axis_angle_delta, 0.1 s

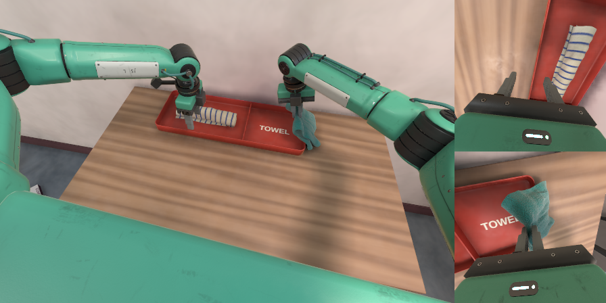R 715 -91 113, 2 -28 -96, 1 -96 28, 9. L 589 249 132, 0 0 -100, 100 1 0, 60. Base. Head 14 55. Camera 126 18 673, 55 14 -83, 24 -97 0

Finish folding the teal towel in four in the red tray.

right position: 0.1 3.0 -1.9; rotation: -1.00 -0.02 -0.01 6.0; gripper: 0.5
left position: 0.0 0.0 0.0
base: 0.0 0.0 0.0
